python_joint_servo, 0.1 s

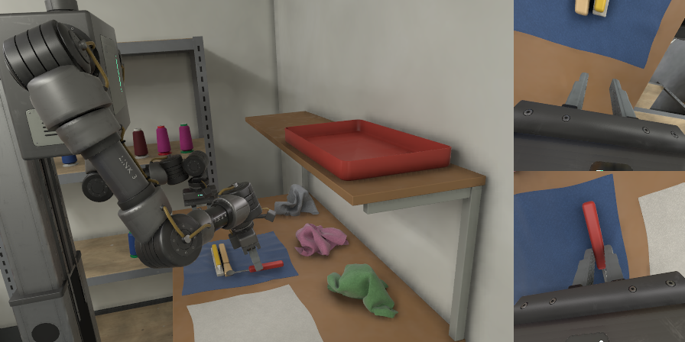R joints 20 8 -45 87 -60 -80 105, 432 -64 36, 26 -1 -97, -1 -100 0, 17. L joints -15 -1 -6 117 -12 -103 -74, 310 206 67, 0 0 -100, -100 2 0, 35. Torso joints 945. Base. Camera 258 -959 592, 20 93 -30, 97 -23 -7
right.servo_j([0.342, 0.141, -0.782, 1.523, -1.053, -1.397, 1.834])
right.gripper.move(0.017)
left.servo_j([-0.253, -0.021, -0.105, 2.046, -0.205, -1.800, -1.291])
left.gripper.move(0.035)
torso.move(0.945)
base.move(0.000, 0.000, 0.000)

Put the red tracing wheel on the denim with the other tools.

right.servo_j([0.340, 0.136, -0.790, 1.524, -1.047, -1.403, 1.836])
right.gripper.move(0.012)
